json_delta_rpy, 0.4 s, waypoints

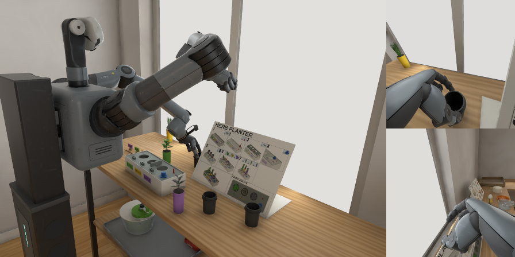R 572 -233 451, 70 10 -71, 14 -99 0, 18, tips 17 22 124, 26 70 125, 6 44 75, -13 40 66. L 633 -25 74, 24 -39 -89, -79 -61 5, 30, tips 16 -13 124, 26 -75 125, 6 -44 70, -13 -40 62. Camera -349 -885 616, 71 65 -29, 68 -73 3

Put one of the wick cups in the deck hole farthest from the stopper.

{"right": {"position": {"x": 0.2, "y": 0.1, "z": -0.1}, "thumb": {"thumb_x": -0.1, "thumb_y": 0.1, "thumb_z": 0.0}, "index": {"index_x": 0.1, "index_y": 0.4, "index_z": 0.1}, "middle": {"middle_x": 0.0, "middle_y": 0.0, "middle_z": -0.3}, "ring": {"ring_x": 0.0, "ring_y": 0.0, "ring_z": 0.1}}, "left": {"position": {"x": -0.3, "y": 0.0, "z": 4.3}, "grip": 0.15, "thumb": {"thumb_x": 1.6, "thumb_y": -11.7, "thumb_z": -0.9}, "index": {"index_x": -1.0, "index_y": 10.9, "index_z": -1.9}, "middle": {"middle_x": 0.0, "middle_y": 0.0, "middle_z": -4.9}, "ring": {"ring_x": 0.0, "ring_y": -1.0, "ring_z": -4.9}}}
